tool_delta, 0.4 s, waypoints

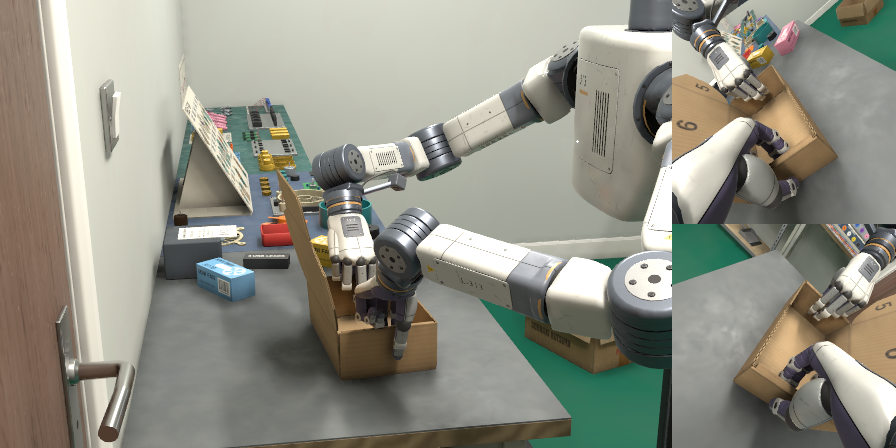R 29 541 1392, -4 100 8, 23 9 -97, 4, tips 16 32 124, 22 52 122, 6 52 121, -11 47 60, -22 41 51. L 74 536 1180, -3 100 3, 21 4 -98, 21, tips 15 -29 124, 23 -64 126, 6 -65 125, -10 -40 66, -21 -39 60. Base. Camera 582, -1 28 96, 100 2 0

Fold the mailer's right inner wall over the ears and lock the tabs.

R501498522497503502496t502528488i500497499m499498499r500498499l500500500 L502503514499503500501t500500500i500500500m500500500r499501505l500500500 B500500500
